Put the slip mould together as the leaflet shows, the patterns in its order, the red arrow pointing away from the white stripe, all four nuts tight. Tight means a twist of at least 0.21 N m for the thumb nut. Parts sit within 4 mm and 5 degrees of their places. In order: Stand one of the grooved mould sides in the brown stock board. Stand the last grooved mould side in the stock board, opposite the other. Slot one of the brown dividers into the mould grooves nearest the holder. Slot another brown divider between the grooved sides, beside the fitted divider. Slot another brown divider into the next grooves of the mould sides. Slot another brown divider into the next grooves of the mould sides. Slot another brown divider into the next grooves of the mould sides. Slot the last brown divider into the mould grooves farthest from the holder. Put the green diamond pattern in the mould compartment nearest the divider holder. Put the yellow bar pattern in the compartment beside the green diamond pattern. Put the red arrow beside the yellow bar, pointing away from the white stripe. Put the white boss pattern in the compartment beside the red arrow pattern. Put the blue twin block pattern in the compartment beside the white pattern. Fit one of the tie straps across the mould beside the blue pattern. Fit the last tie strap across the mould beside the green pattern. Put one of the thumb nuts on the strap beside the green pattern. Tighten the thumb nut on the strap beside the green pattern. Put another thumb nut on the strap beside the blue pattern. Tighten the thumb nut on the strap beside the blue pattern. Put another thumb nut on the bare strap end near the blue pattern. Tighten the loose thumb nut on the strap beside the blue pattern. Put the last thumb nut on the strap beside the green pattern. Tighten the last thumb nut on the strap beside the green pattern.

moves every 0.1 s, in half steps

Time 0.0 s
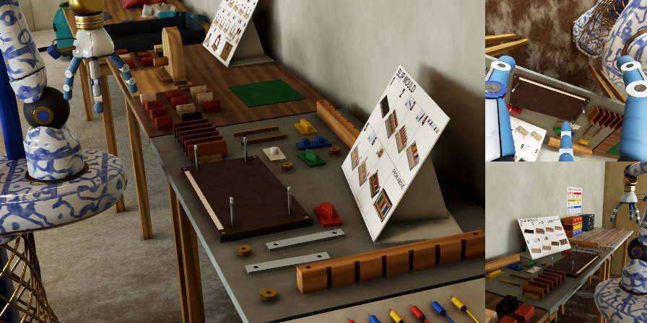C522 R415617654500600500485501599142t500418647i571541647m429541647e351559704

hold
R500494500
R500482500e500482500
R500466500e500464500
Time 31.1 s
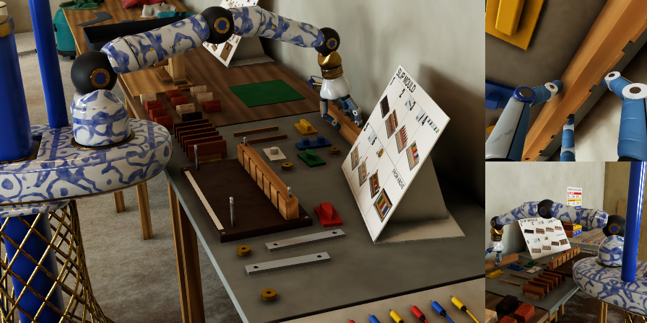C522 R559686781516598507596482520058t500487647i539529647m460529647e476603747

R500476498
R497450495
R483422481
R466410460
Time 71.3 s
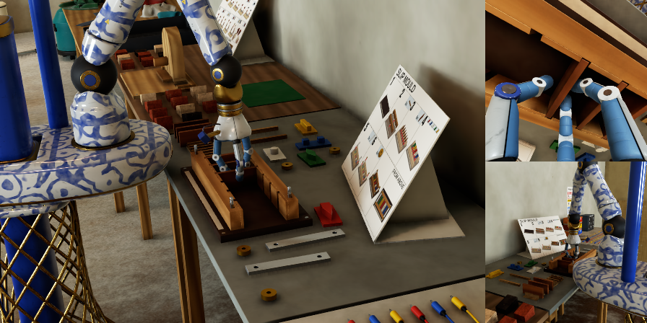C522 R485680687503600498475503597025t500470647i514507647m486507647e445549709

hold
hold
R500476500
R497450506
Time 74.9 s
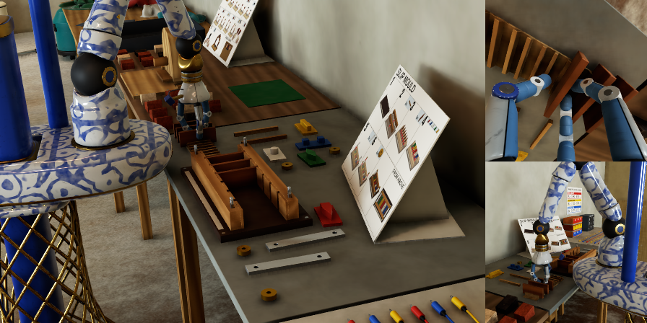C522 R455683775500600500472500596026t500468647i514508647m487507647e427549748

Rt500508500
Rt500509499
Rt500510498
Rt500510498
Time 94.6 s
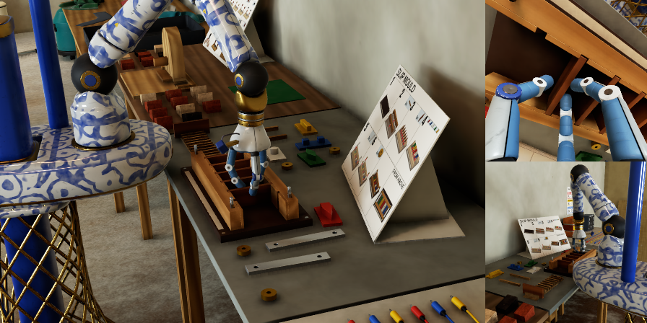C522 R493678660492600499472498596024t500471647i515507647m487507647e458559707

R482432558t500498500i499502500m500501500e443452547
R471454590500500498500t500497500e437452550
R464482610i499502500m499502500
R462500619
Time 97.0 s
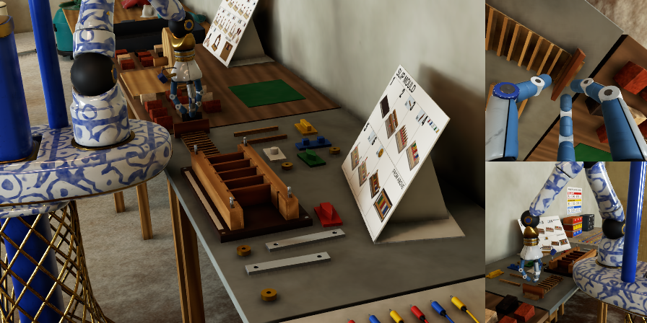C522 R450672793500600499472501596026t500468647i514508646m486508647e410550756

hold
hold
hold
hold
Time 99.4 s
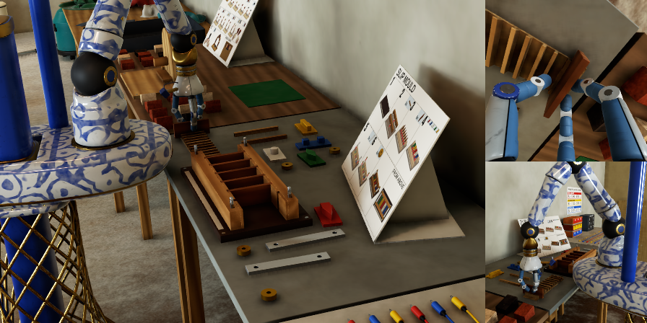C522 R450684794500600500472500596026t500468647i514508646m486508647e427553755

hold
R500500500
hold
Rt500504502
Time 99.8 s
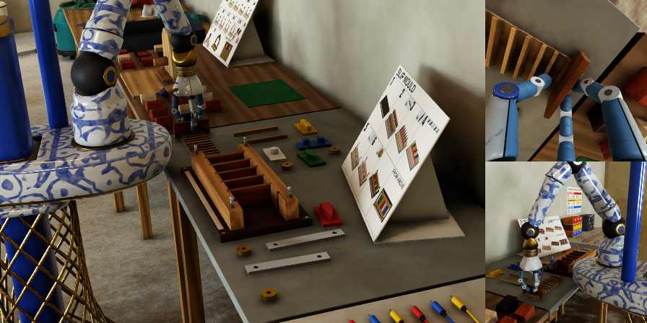C522 R450684794500600500472500596026t500468647i514508646m486508647e427553755

Rt500508500
Rt500509499
Rt500511497
Rt500510497
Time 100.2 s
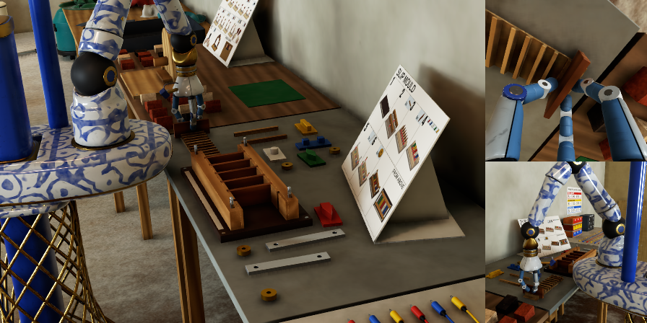C522 R450684794500600500472500596018t500480646i514508646m486508647e427553755

Rt500509498
Rt500509498
hold
Rt500507499i500498500m500499500
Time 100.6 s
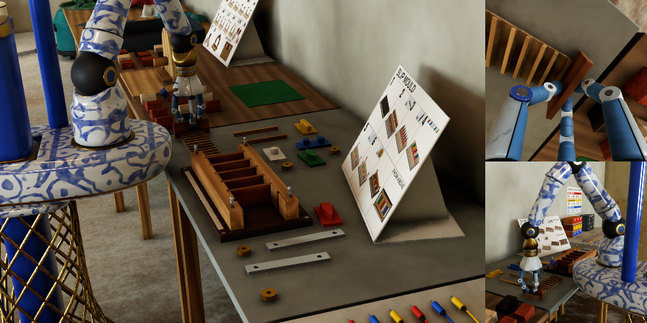C522 R450684794500600500472500596015t500487645i514509647m486509647e427553755

Rt500507499i499496500m501497500
Rt500508498i499494500m501495499
Rt500509497i499493499m501493498
Ri498491498m502492498
R500492498
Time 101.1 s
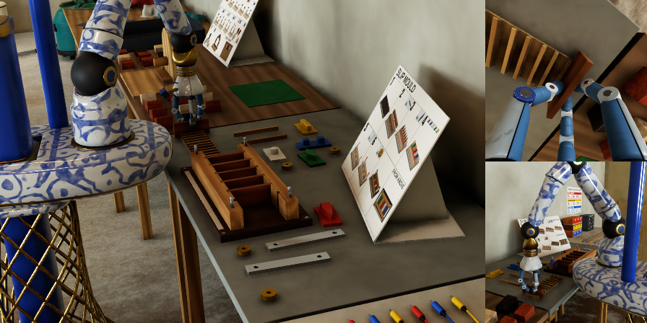C522 R450684794500600500472500596014t500488647i514509648m486509647e427553755

R501474492
R508460477
R517458444
R528462415
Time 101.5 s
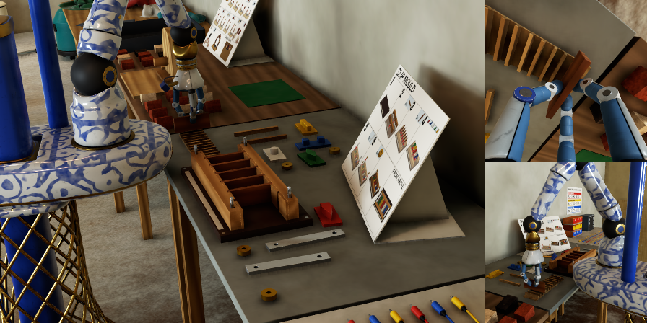C522 R451677789500600500472499596014t500487647i514508648m487508647e425548748

R534464396
R535466388
R535466384
R538464383
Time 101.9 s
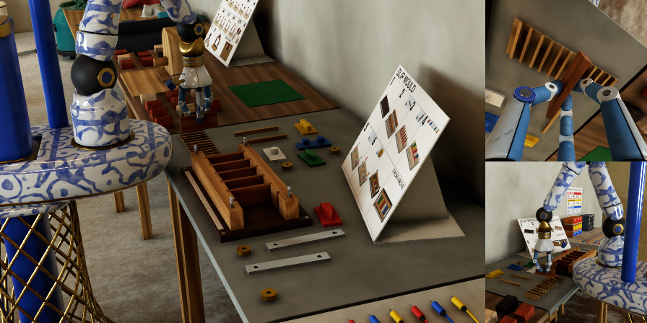C522 R459669766500600501472499596014t500487647i514508648m487508647e423542732

R538464383
R537466385498500502500
R537466387
R537466385
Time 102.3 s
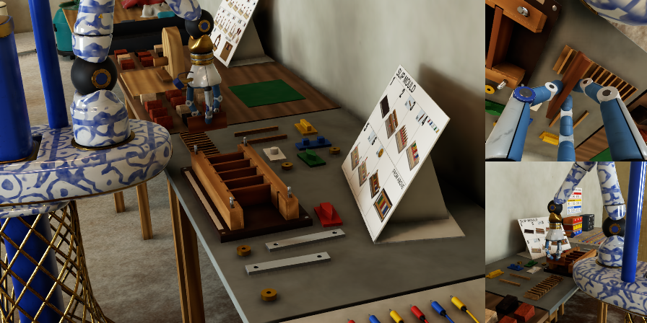C522 R466663745499600501472499596014t500487647i514508648m487508647e417538720

R537464385
R537464385
R537466385
R540466383
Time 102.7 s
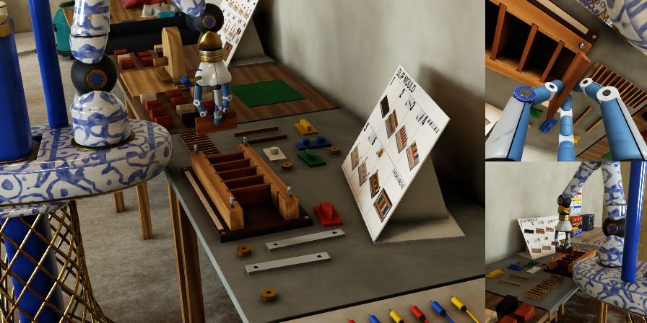C522 R474655717499600501472499596014t500487647i514508648m487508647e414537713

R540464383
R538464383
R538464383
R540466383
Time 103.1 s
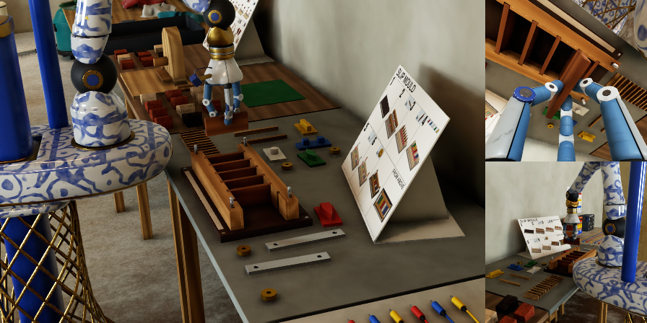C522 R482647693499600501472499596014t500487647i513508648m487508647e418538710

R540466383
R540466383e553514487
R538466383e558518483
R539470385e561524476
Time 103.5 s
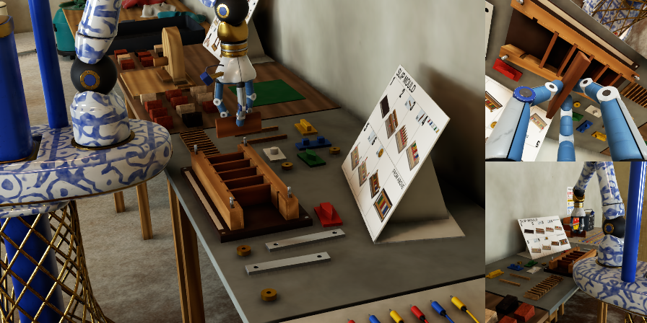C522 R489641671499600501472499596014t500487647i513508648m487508647e428541707

R537486385
R534516396
R524564429
R512600463
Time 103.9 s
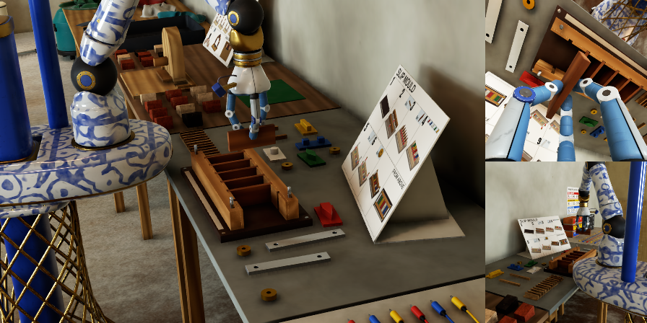C522 R496641649499600500472499596014t500487647i513508648m487508647e442548698

R504608487
R500594498
R498570502
R497544504
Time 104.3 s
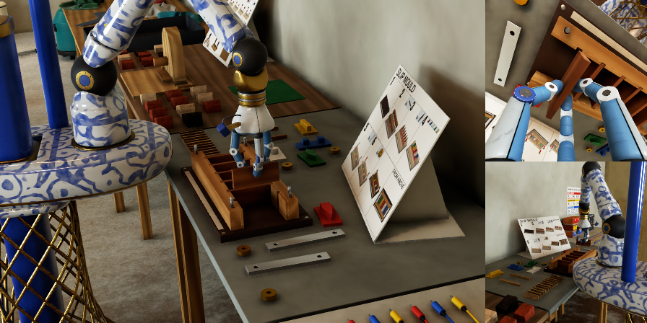C522 R497663646499600500472499596014t500487647i513508648m487508647e450555694

R500520502
hold
hold
hold
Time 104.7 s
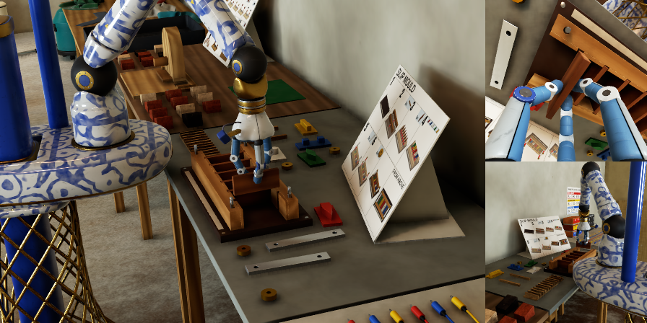C522 R497666646499600500472500596014t500487647i513508648m487508647e451555694

R498510502498502498500e505502507
R498520502499506496500
R500522502
R500518500
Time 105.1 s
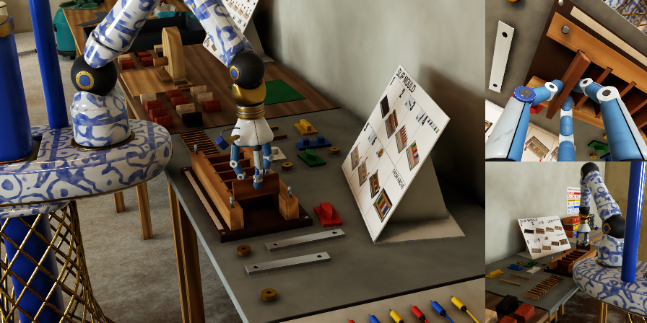C522 R497670646501600499474501597014t500487647i513508648m487508647e452556694

R500512500
hold
hold
hold
R500516500
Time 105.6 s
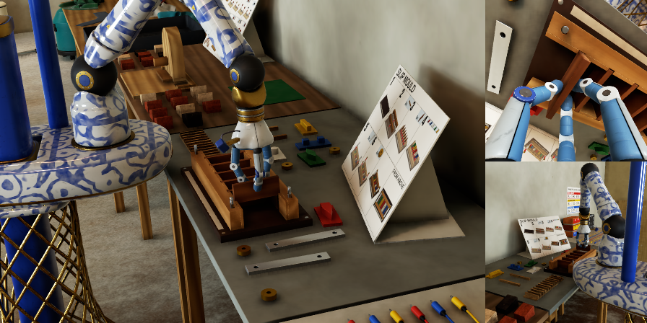C522 R497671646501600499474501597014t500487647i513508648m487508647e453557693

R500530500
R500536500
R498532500
R498528500
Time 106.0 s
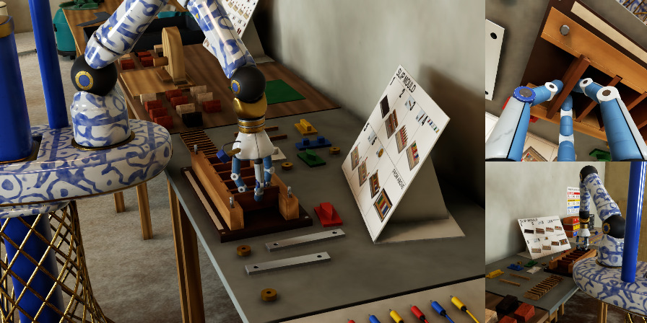C522 R496678646501600499474501597014t500487647i513508648m487508647e456560691

R500520500
R500510500
hold
R500500500
hold
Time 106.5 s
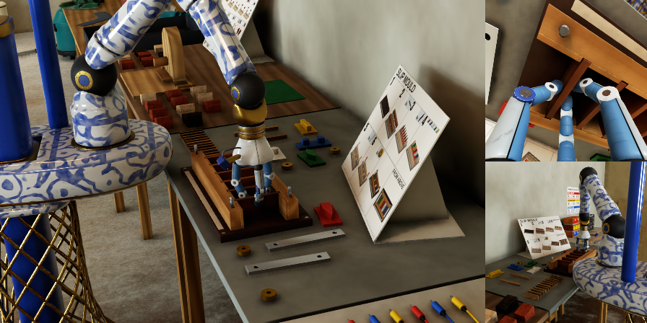C522 R497680646501600499474501597014t500487647i513508648m487508647e457561691

Rt500496499i500500499m500499499
Ri502502499m499499499
Rt500496499i503502500m498499499
Rt500495499i502501500m498499499
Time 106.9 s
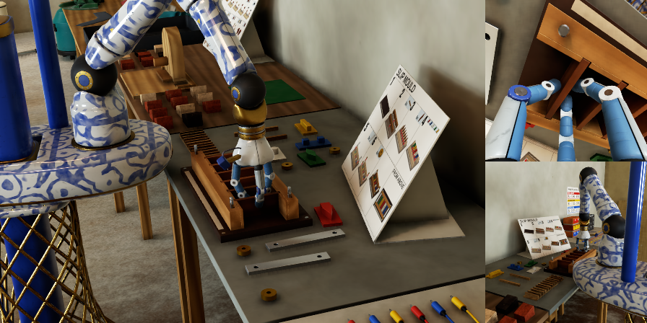C522 R497680646501600499474501597018t500483647i515509647m486508646e457561691

Rt500495499i500499500
Rt500494500i498499500m500498500
Rt500492501m501498501
Rt500491501m503497500
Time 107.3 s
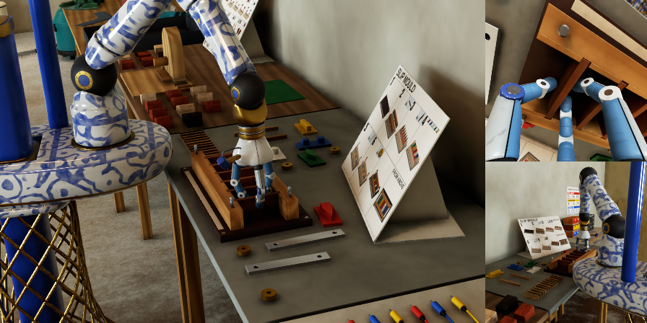C522 R497680646501600499474501597023t500475646i514508647m485508647e457561691

Rt500491501m504498501
Rm504498500
Rm503498499
Rm501499499
Rm497500500
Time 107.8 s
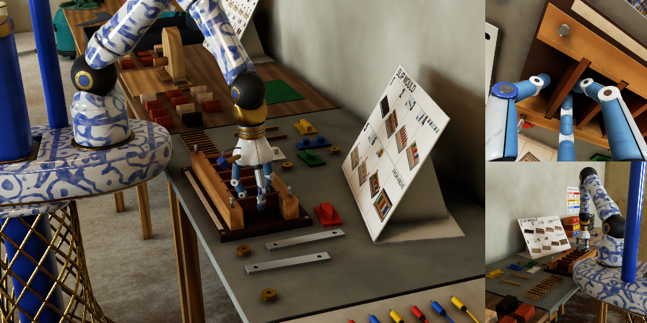C522 R497680646501600499474501597026t500466647i513508647m489508647e457561691

R500496500t500508499i508505499m489506499
R502474502t500507499i510505499m486507498
R505450509500504500500m488506499
R515434533500518500500m495502500
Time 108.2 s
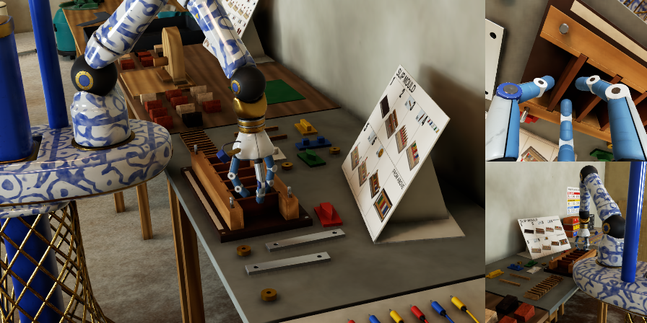C522 R497675647501600499475501597037t500473646i521512646m477514646e455558692

R528436563500532500500i502501501m500500501
R541462594500546500500e500486573
R550494612502554502500
R555514619502558502500
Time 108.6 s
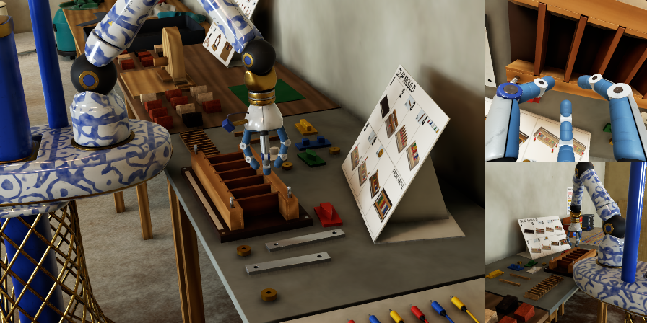C522 R505667665501600499506501600038t500473646i524513647m476514647e454555706

R555518619500560500500
R553516618500560498500
R553516620502560500500
R553514620502560500500e519534578
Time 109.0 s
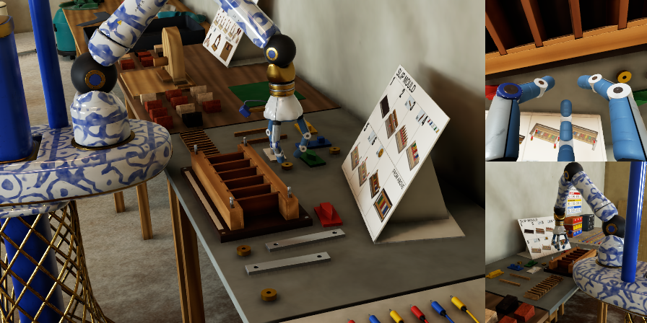C522 R516671690500600499548501588038t500473646i524513647m477514647e458559721

R555514621500560498500e517538580
R553516620500560498500e516542576
R554516616502560498500e517546570
R551516610502556498500
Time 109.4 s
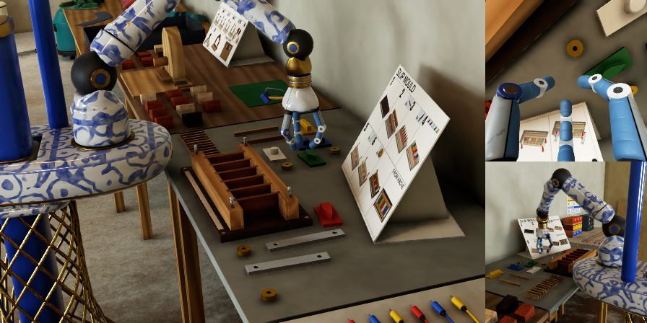C522 R528674715500600499580501559038t500473646i524513647m477514647e462568738

R544514599500550498500
R533514572500536498500
R521514544502522500500
R509508518502510500500
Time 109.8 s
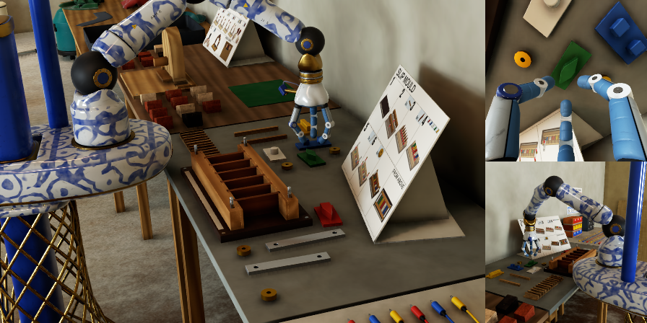C522 R535677732499600499594501535038t500473646i524513647m477514647e464577747

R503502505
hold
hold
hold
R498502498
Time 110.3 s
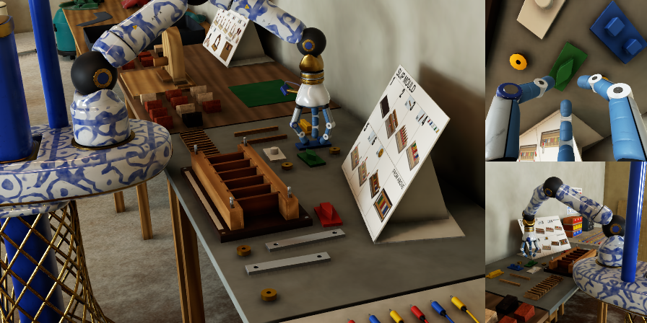C522 R535677732499600500594501534038t500473646i524513647m477514647e465577747

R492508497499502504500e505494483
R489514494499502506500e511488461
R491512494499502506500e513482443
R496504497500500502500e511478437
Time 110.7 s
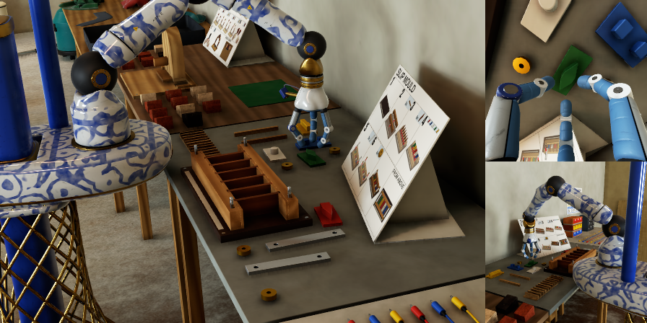C522 R534680731496600499594504533038t500473646i524513647m477514647e466575740

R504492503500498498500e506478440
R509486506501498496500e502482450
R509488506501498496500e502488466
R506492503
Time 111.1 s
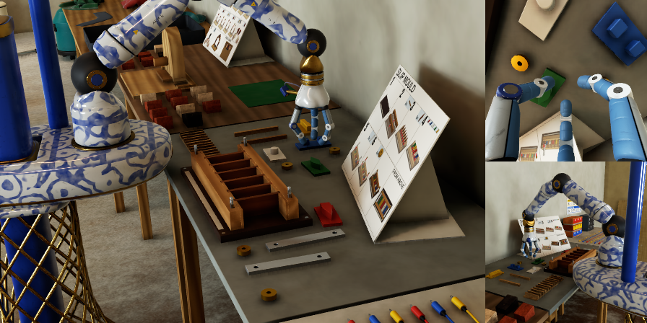C522 R535678732499600499594502534038t500473646i524513647m477514647e467571730

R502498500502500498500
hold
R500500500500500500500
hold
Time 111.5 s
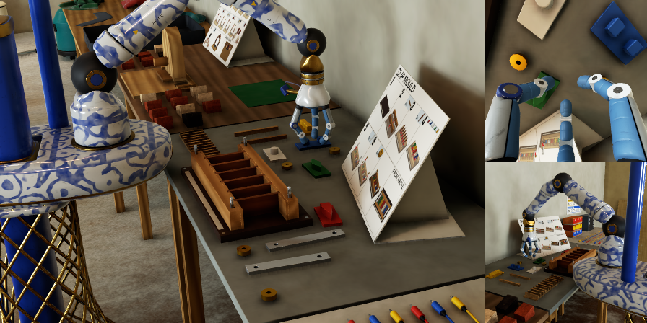C522 R535677732499600500594501534038t500473646i524513647m477514647e467571729

R500500486
R500498465
R501496445500502500500
R501496431
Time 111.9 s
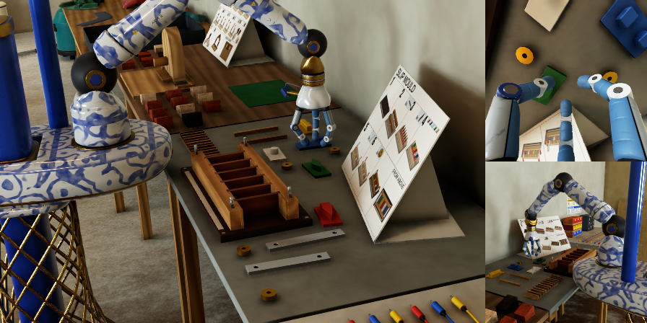C522 R536677726499600499594501534038t500473646i524513647m477514647e467570726

R501498435500502498500
R500498451
R500498474
hold
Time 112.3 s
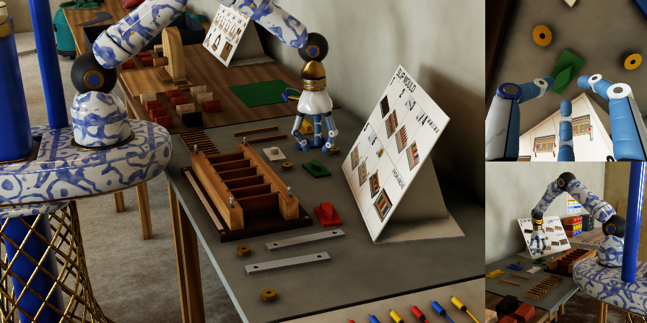C522 R536677716500600500594500533038t500473646i524513647m477514647e468569721

R500500498
hold
hold
R500510498502502500500
R501526496502504500500
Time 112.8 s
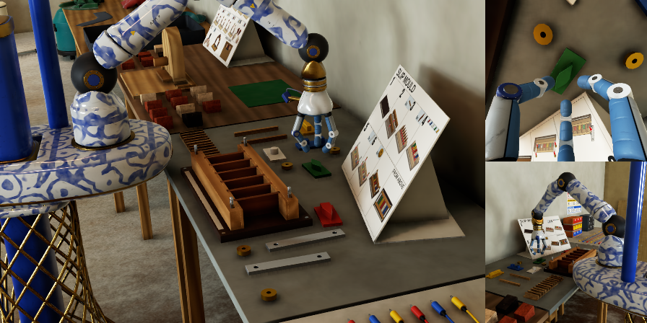C522 R536678715500600500595500532038t500473646i524513647m477514647e468570720

R503538496
R502544498500502500500
R500540498500502500500
R498532498
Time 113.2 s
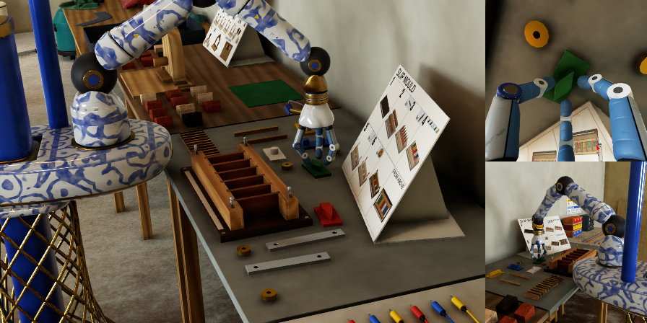C522 R536686715499600500595500530038t500473646i524513647m477514647e471575720

R500518500
R500508500
hold
hold
Rt500503500i496498500m504498500
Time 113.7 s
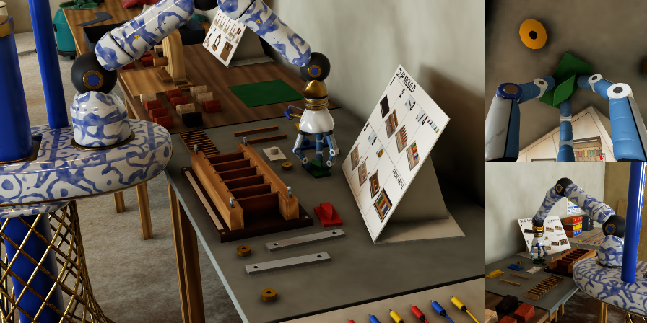C522 R536689715500600500595500530038t500473646i524513647m477513647e472576720

Rt500504500i495497500m505497500
Rt500504501i495497500
Rt500504501i495497500m505497500
Rt500505500i495497500m505497500
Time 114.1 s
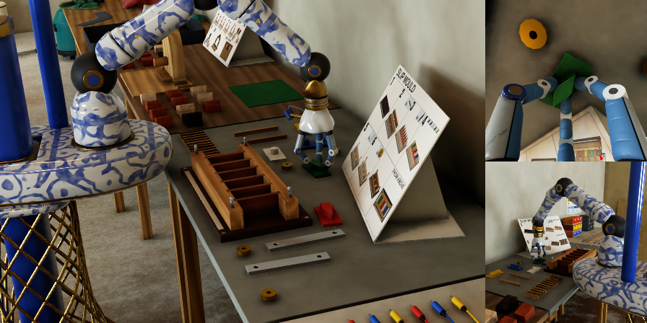C522 R536689715500600500595500530027t500478647i518510647m482511647e472576720

Rt500501500i495497500m505497500
Rt500503499i497499499m503498499
Rt500509496i491495495m508495495
Rt500514494i486492492m514492492
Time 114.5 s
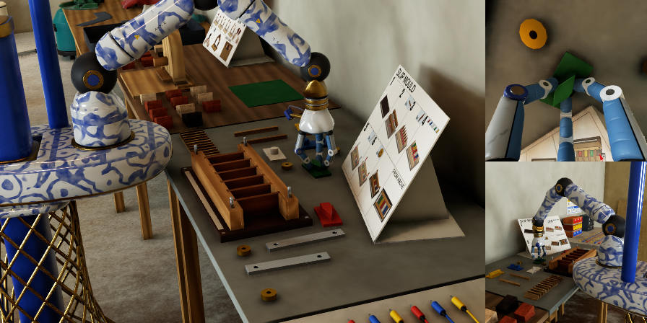C522 R536689714500600500595500530023t500479647i515509647m484509647e472576720

Rt500515493i485490491m516490491
Rm514490492
Ri487490492
Rm512489492
hold
Ri488489492
R500492500
